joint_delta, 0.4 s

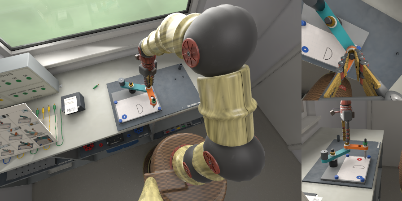R joints -17 4 33 100 0 43 157, 508 150 160, 0 0 -100, 64 -77 0, 16. Torso joints 255. Camera 40 186 875, 44 -5 -90, -10 -99 0

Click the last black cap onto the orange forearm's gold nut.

R499501500499499502501516
